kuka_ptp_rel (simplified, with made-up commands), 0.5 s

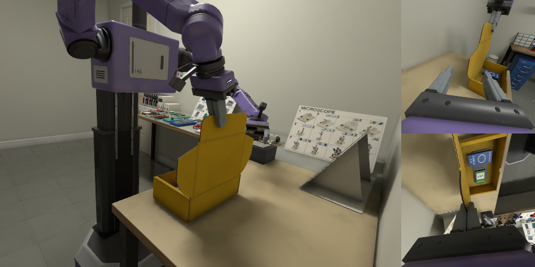R joints 129 22 27 83 3 -58 -60, 583 -141 1013, 3 42 -91, -100 9 0, 6. L joints 59 53 93 85 9 -40 71, 577 116 925, 35 -92 -17, -94 -35 -4, 70. Torso joints 785. Base. Camera 857 -580 1106, -58 78 -25, 78 62 9

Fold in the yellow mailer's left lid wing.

R: PTP_REL {A1 0.46, A2 0.01, A3 -0.05, A4 0.39, A5 -0.03, A6 0.04, A7 0.19}
R: GRIP(0.0)
L: PTP_REL {A1 2.80, A2 -11.95, A3 -0.08, A4 -12.90, A5 -0.75, A6 -0.90, A7 3.75}
SET_torso({t1 -1.4})
